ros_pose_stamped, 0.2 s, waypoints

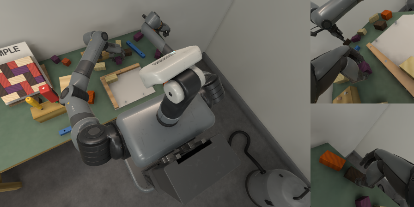R 669 -402 70, 1 -3 -100, 14 -99 3, 45, tips 17 16 123, 26 78 125, 6 78 125, -13 40 67. L 618 -47 57, 0 -4 -100, 11 99 -4, 31, tips 17 -24 123, 26 -72 125, 6 -72 124, -13 -40 61. Base. Camera -43 147 905, 30 -28 -91, -49 -87 10
right_pose: {position: {x: 0.6685, y: -0.4018, z: 0.0697}, orientation: {x: 0.997, y: 0.072, z: 0.004, w: 0.015}}
right_gripper: {position: 0.0452}
right_thumb: {thumb_x: 0.0168, thumb_y: 0.0160, thumb_z: 0.1235}
right_index: {index_x: 0.0263, index_y: 0.0776, index_z: 0.1246}
right_middle: {middle_x: 0.0056, middle_y: 0.0777, middle_z: 0.1246}
right_ring: {ring_x: -0.0131, ring_y: 0.0403, ring_z: 0.0667}
left_pose: {position: {x: 0.6182, y: -0.0469, z: 0.0566}, orientation: {x: 0.055, y: 0.998, z: -0.022, w: 0.002}}
left_gripper: {position: 0.0314}
left_thumb: {thumb_x: 0.0169, thumb_y: -0.0237, thumb_z: 0.1234}
left_index: {index_x: 0.0258, index_y: -0.0715, index_z: 0.1246}
left_middle: {middle_x: 0.0056, middle_y: -0.0717, middle_z: 0.1242}
left_ring: {ring_x: -0.0132, ring_y: -0.0403, ring_z: 0.0612}
base: {forward: 0.0000, left: 0.0000, turn_left: 0.000}

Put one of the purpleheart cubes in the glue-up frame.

right_pose: {position: {x: 0.6682, y: -0.4014, z: 0.0702}, orientation: {x: 0.997, y: 0.072, z: 0.004, w: 0.015}}
right_gripper: {position: 0.0454}
right_thumb: {thumb_x: 0.0169, thumb_y: 0.0162, thumb_z: 0.1235}
right_index: {index_x: 0.0263, index_y: 0.0773, index_z: 0.1246}
right_middle: {middle_x: 0.0056, middle_y: 0.0775, middle_z: 0.1247}
left_pose: {position: {x: 0.5978, y: -0.0343, z: 0.0922}, orientation: {x: 0.048, y: 0.999, z: -0.022, w: 0.001}}
left_gripper: {position: 0.0168}
left_thumb: {thumb_x: 0.0179, thumb_y: -0.0359, thumb_z: 0.1213}
left_index: {index_x: 0.0248, index_y: -0.0649, index_z: 0.1235}
left_middle: {middle_x: 0.0056, middle_y: -0.0658, middle_z: 0.1224}
left_ring: {ring_x: -0.0132, ring_y: -0.0404, ring_z: 0.0591}
